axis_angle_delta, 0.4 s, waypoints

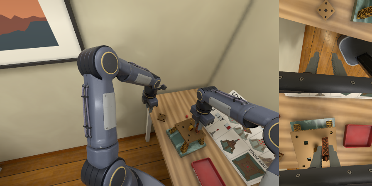R 517 -7 182, -6 -16 -99, -55 -82 16, 14. L 467 278 181, 0 0 -100, -54 -84 0, 30. Base. Camera 40 48 801, 58 41 -71, 58 -82 0

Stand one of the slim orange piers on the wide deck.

right position: 0.0 0.0 -0.3; gripper: 2.9
left position: 0.0 -0.1 0.0
base: 0.0 0.0 0.1
